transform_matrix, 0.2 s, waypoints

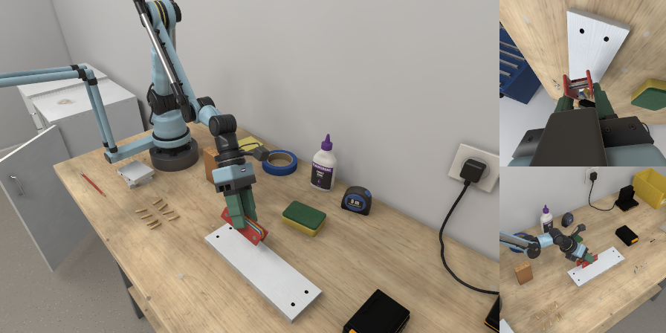R 453 -82 91, 56 -22 -80, -26 87 -42, 40. Camera 856 -410 596, -62 54 -57, 66 75 -2
matrix: -0.785 -0.264 0.561 0.453 -0.447 0.868 -0.217 -0.082 -0.430 -0.421 -0.799 0.091; gripper: 0.040

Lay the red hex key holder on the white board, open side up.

matrix: -0.712 -0.004 0.702 0.442 -0.005 1.000 0.000 -0.097 -0.702 -0.003 -0.712 0.048; gripper: 0.000
